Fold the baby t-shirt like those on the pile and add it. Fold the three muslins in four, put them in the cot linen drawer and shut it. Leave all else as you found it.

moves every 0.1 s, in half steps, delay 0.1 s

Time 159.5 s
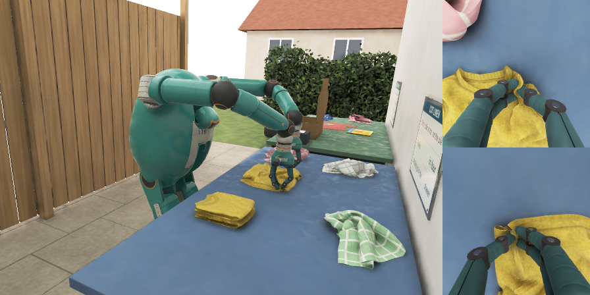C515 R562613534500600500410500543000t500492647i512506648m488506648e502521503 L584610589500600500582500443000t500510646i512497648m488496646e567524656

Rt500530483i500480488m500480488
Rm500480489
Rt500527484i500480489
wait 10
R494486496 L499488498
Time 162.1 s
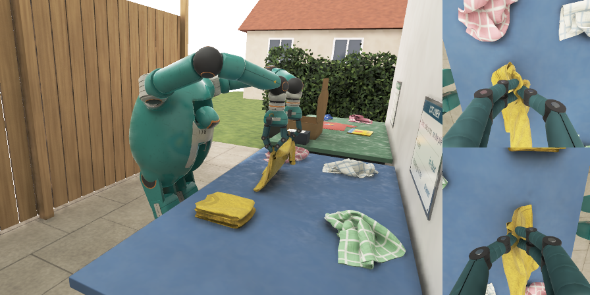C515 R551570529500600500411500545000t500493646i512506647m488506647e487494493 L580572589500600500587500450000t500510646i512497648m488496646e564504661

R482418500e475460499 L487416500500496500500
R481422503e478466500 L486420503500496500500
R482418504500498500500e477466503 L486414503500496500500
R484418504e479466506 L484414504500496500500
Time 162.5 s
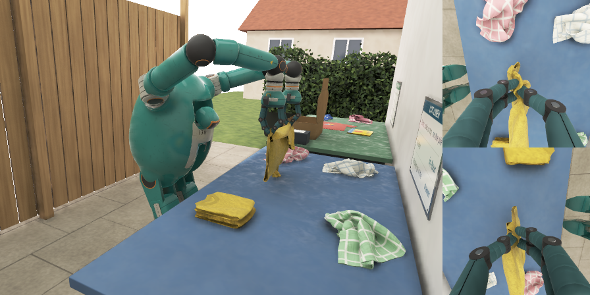C515 R547553529500600500411500545000t500493646i512506647m488506647e482486492 L577554589500600500588500453000t500509646i512497648m488496646e562497662

R484422504e479466508 L483416502500496500500
R487436504e486474507 L487432502
R490454503e489482505 L492450502
R496478502 L496474502
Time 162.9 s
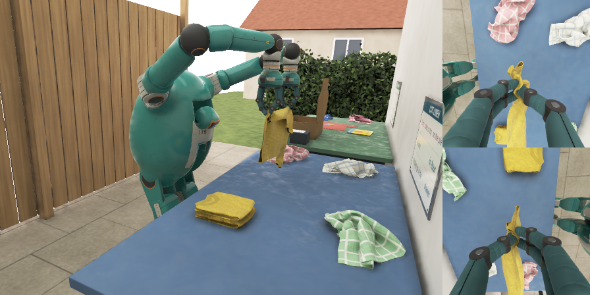C515 R543536529500600500411500545000t500493646i512506647m488506647e477479494 L573536590500600500589500455000t500509646i512497648m488497646e559489662

R500492500
hold
hold
E500499
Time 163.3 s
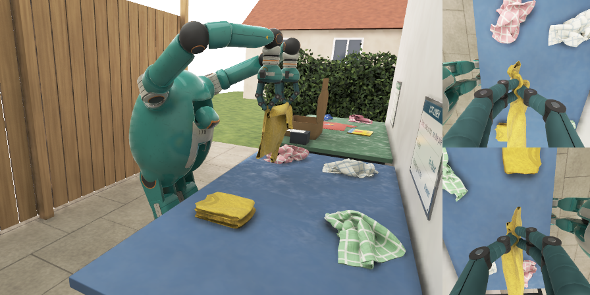C515 R543533530500600500411500545000t500493646i512506647m488506647e477478494 L573533590500600500589500455000t500509646i512497648m488496646e559488662

E501486
E503458
E506427
E509404
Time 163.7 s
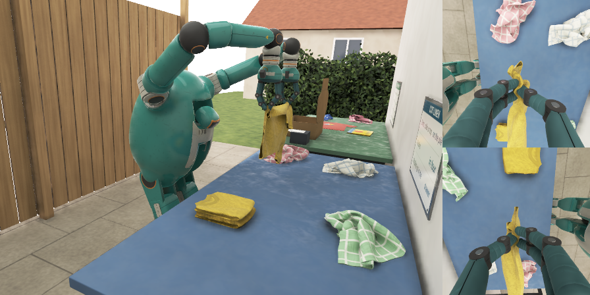C515 R543533530500600500411500545000t500493646i512506647m488506647e477478494 L573533590500600500589500455000t500509646i512497648m488497646e559487662

E509400
E508417
E505448
hold
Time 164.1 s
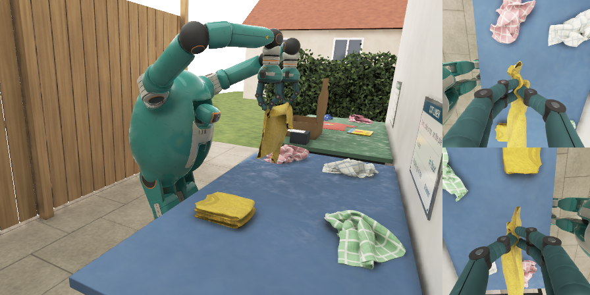C515 R543533530500600500411500545000t500493646i512506647m488506647e477478494 L573533590500600500589500455000t500509646i512497648m488497646e559488662

hold
hold
hold
hold
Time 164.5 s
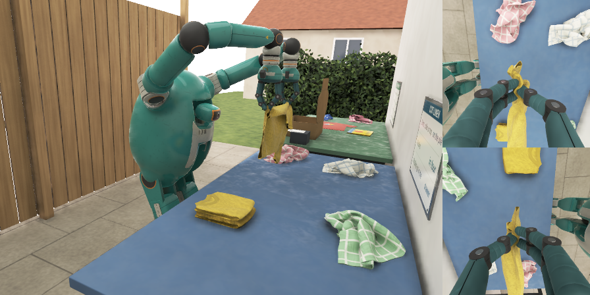C515 R543533530500600500411500545000t500493646i512506647m488506647e477478494 L573533590500600500589500455000t500509646i512497648m488497646e559488662

hold
hold
hold
hold
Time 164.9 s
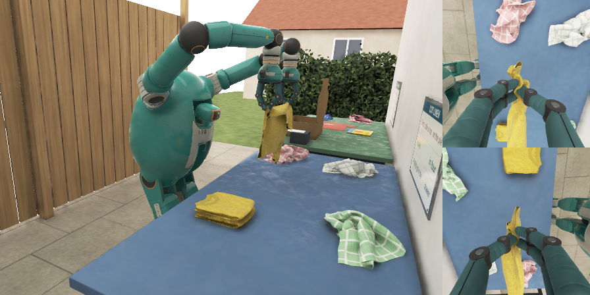C515 R543533530500600500411500545000t500493646i512506647m488506647e477478494 L573533590500600500589500455000t500509646i512497648m488497646e559488662

hold
R482500508 L482500508
R460500518 L462500519
R440500528 L443500529
R427504532e460484485 L429502538
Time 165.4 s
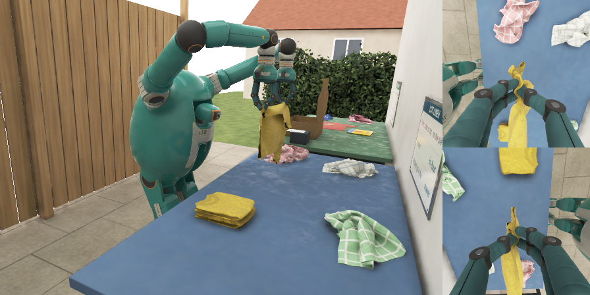C515 R537533532500600500411500545000t500493646i512506647m488506647e475477493 L568533593500600500589500455000t500509646i512497648m488497646e558487664

R425506533e459484485 L427504538
R429508531e464488487 L433506536
R437506530e471488493 L438506532499498503500
R441510526 L441510530
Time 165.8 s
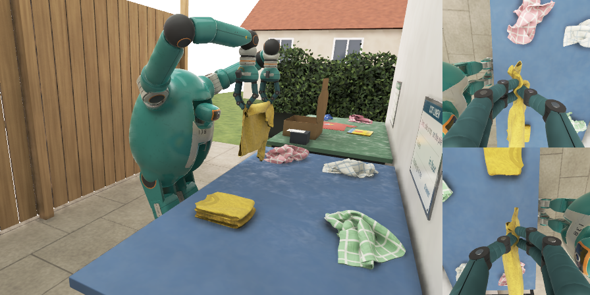C515 R521534539501600500411501545000t500493646i512506647m488506647e466474490 L552534601501600500589499455000t500509646i512497648m488496646e555486673

R448508525 L447508528
R450510524 L451510524
R453514523 L455512522
R455516522e487492501 L455514522
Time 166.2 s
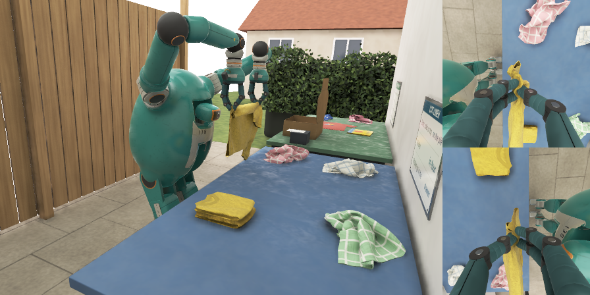C515 R508537546500600500411500545000t500493646i512506647m488506647e461473488 L539537607500600500590500456000t500509646i512497648m488496646e552485680

R461518521e489492500 L461518520e491496515
R470520516e494498501 L470520516e493496514
R484522507 L482522510
R496526502 L496526502
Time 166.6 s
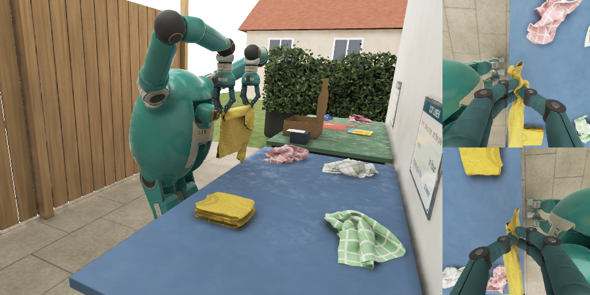C515 R501540549500600500411500545000t500493646i512506647m488506647e459471488 L533540611500600500590500456000t500509646i512497648m488496646e551485682

R515532494 L514532492
R528536485 L528538485500502500500
R539540480 L538542483
R543544479 L541542480
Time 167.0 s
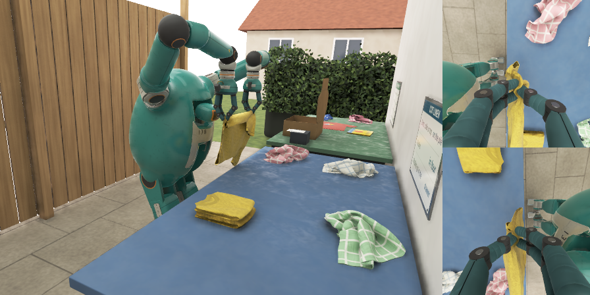C515 R507549546500600500410500545000t500493646i512506647m488506647e464476487 L538549608500600500589500455000t500509646i512497648m488496646e554489681

R541544480e523520497 L541542480
R539542480e522518499 L539544480
R538544481e523522498 L538546481
R539548479 L539546480
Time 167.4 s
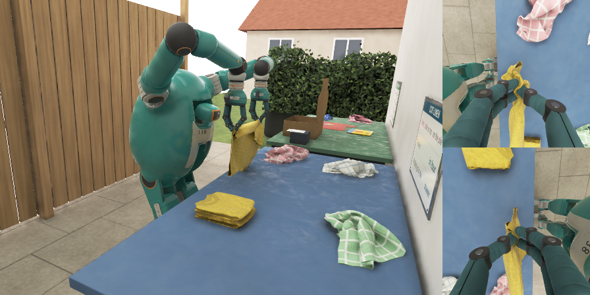C515 R514558543500600500410500545000t500493646i512506647m488506647e468480486 L545558604500600500589501455000t500509646i512497648m488496646e557493678

R541546478 L539546480
R541548480 L539548480
R541548480 L542548482
R541548480 L542548482e512520477
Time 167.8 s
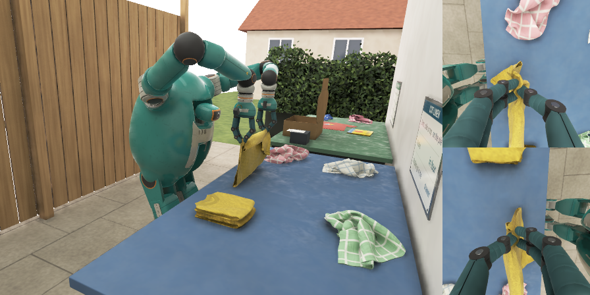C515 R524570538500600500410499544000t500493646i512506647m488506647e475488486 L555569599499600500589501455000t500509646i512497648m488496646e561500673

R541546480 L541546480
R541546480e524524505 L541546480
R541546478 L541546480
R541546478 L541546480
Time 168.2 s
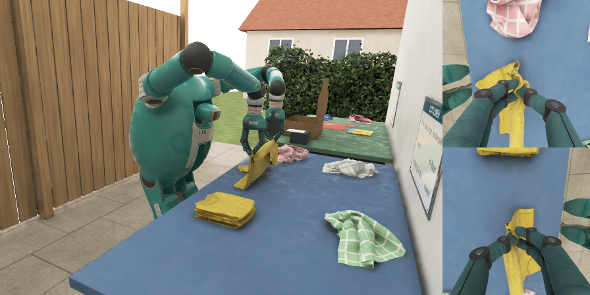C515 R532579534500600500410500544000t500493646i512506647m488506647e480493486 L563579595499600500589501455000t500509646i512497648m488496646e563504669

R543546479 L541546480
R543546479 L541548480
R543546479 L543546479
R543544479e523530512 L543542479501500497500
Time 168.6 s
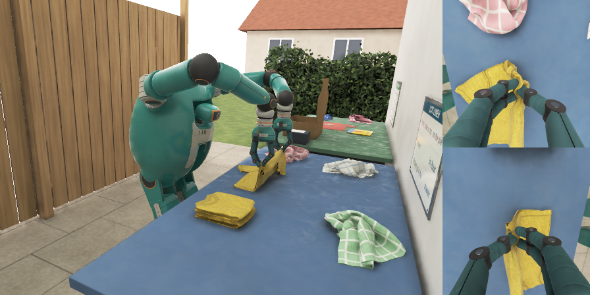C515 R543590528499600500410499544000t500493646i512506647m488506647e487503488 L574590590499600500590501455000t500509646i512497648m488496646e566512661

R541540478e522528515 L541540480
R541536478e521530513 L541536480
R541534480e521532513 L541534480
R541534480e522532515 L541532480
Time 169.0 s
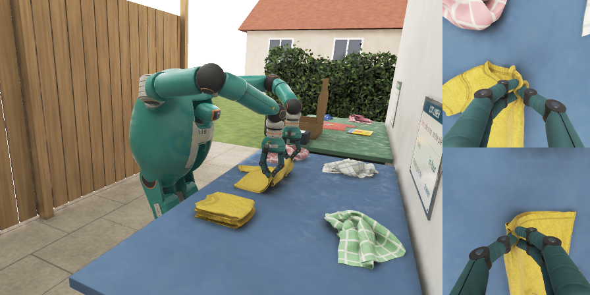C515 R552599524499600500410499544000t500493646i512506647m488506647e492510491 L583599586500600501590501456000t500509646i512497648m488496646e567518654

R541526480499502498500 L541528480
R539526480 L539528480
R538524481 L538524481
R536522482 L536522482
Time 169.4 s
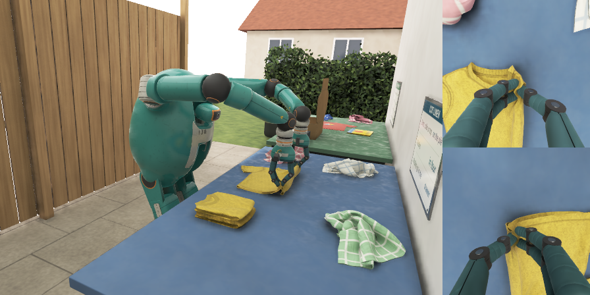C515 R560604520500600500411500545000t500493646i512506647m488506647e495515494 L591604582500600500590500456000t500509646i512497648m488496646e567522649

R536522482 L536520482
R534518483 L534516483
R527514486 L527512486
R518508492 L518508492
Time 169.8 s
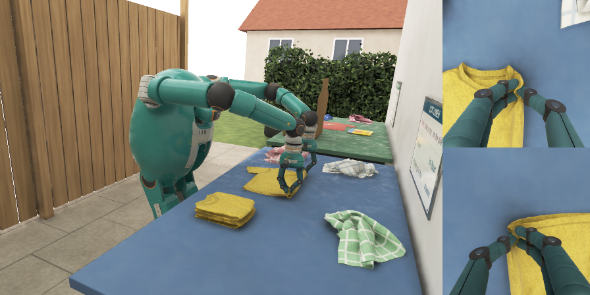C515 R567609516500600500411500545000t500493646i512506647m488506647e499522499 L598609578500600500590500456000t500509646i512497648m488496646e567527642

R509504496 L509504496
R502502499
hold
hold
E500501
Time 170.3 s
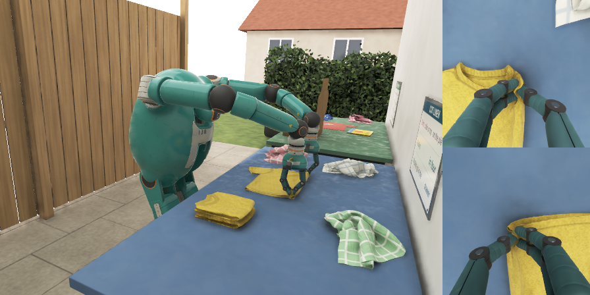C515 R569610515500600500411500545000t500493646i512506647m488506647e501524501 L600609577500600500590500456000t500509646i512497648m488496646e566528639

E500514
E500542
E500573
E500596
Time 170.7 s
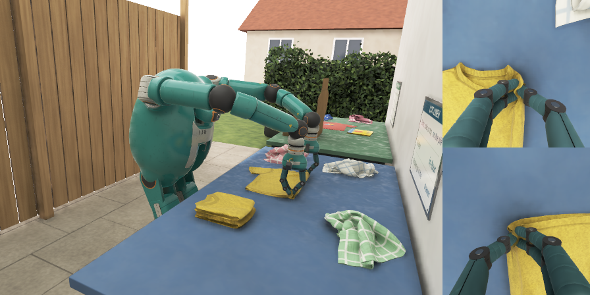C515 R569610515500600500411500545000t500493646i512506647m488506647e501524501 L600609577500600500590500456000t500509646i512497648m488496646e566528639

E500600
E500583
E500552
hold
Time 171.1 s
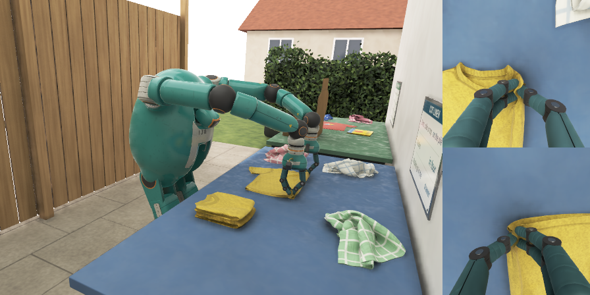C515 R569610515500600500411500545000t500493646i512506647m488506647e501524501 L600609577500600500590500456000t500509646i512497648m488496646e566528639

hold
hold
hold
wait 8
R504500498i500481490 L504500498i500521488
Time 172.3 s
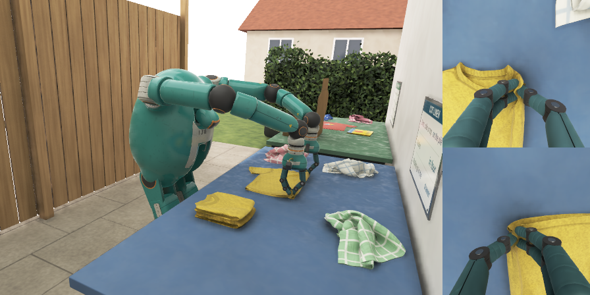C515 R569610515500600500411500545000t500493646i512506647m488506647e501524501 L600609577500600500590500456000t500509646i512497648m488496646e566528639

R505500498t500516490i500489494m500489494 L505500498t500484491i500511493m500509494
R507500497t500497497i500506498m500505498 L507500497t500502497i500493498m500492499
R507500495t500483499i500517499m500517499 L507500497t500515499i500484499m500482500
R507500495t500481500i500519500m500519500 L507500497t500518501i500480500m500479501
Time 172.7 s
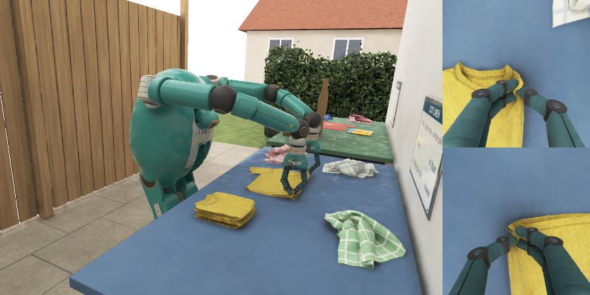C515 R570610515500600500411500545000t500492645i512508646m488508646e501525502 L601609576500600500590500456000t500510644i512494646m488493645e566529638

R507500497t500483501i500516501m500516501 L507500495t500516501i500481500m500483501
R508500499t500493501i500507501m500507501 L507500495t500506500i500490500m500492500
R507500497t500499500 L507500497t500501500i500497500m500498500
R507500497 L507500497
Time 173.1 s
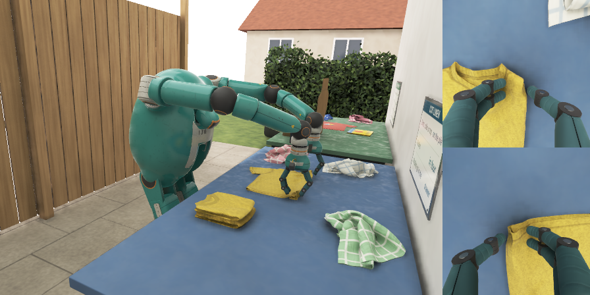C515 R572610514500600500411500545034t500474646i512525647m488525647e502526503 L603610576500600500590500456035t500527645i512475646m488475646e566529636

R505500498 L507500497
R505500498 L505500498
R507496497 L505496496
R504486498 L504486498
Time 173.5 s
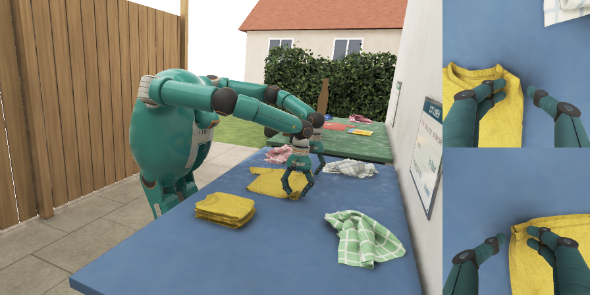C515 R573610513500600500411500545034t500474645i512525647m488525647e503527505 L604609575500600500590500456034t500526645i512475646m488475646e565530635

R502472499e499476498 L502472499
R500456500 L500458500
R498450501 L500450500
R498462501 L498462501
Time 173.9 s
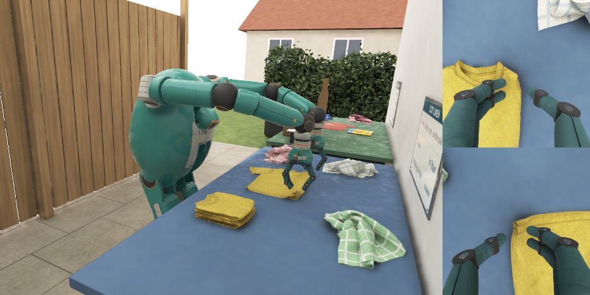C515 R573602513500600500411500545034t500474645i512525647m488525647e503522504 L605602575500600500590500456034t500526645i512475646m488475646e566527635

R496480502 L495480502
R489492505 L487492506500496500500
R478496510 L477498512500494500500
R464498518 L462500519500494500500
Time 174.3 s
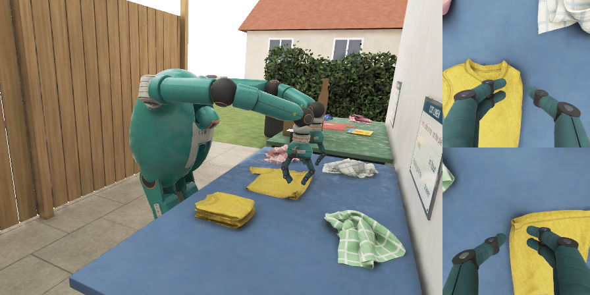C515 R572598514500600500411500545034t500474645i512525647m488525647e501519502 L603598576500600500590500457034t500526645i512475646m488475646e566523638

R451500524e474472470 L451502524500494500500
R439500529e470466467 L439502531500494500500
R429500533e468468466 L428502536501494502500
R420502537e466472467 L418502538501494502500e499478553
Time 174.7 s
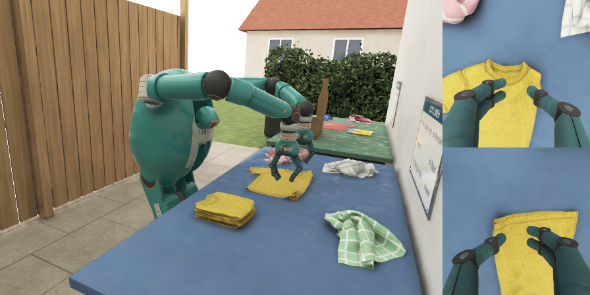C515 R560598519500600500411501545034t500474645i512525647m488525647e496513495 L591598582501600500592499461034t500526645i512475646m488475646e567520648

R419498540e466472473 L417498539e497476552
R428500536e474478481 L427500537499496503500e495484544
R446502526e483486486 L446502526
R471502513e490492493 L471502513
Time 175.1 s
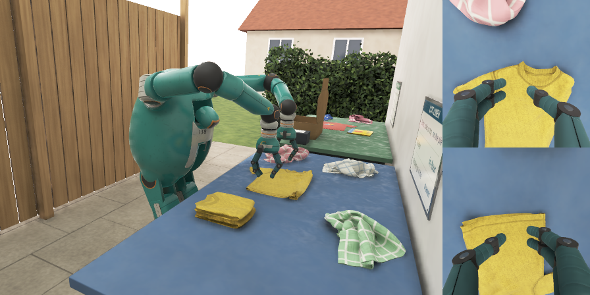C515 R544598527501600500411501545034t500474645i512525647m488525647e489507489 L574598590500600500594500465034t500526645i512475646m488475646e567516659

R491500504 L491500504
hold
L500502500
hold
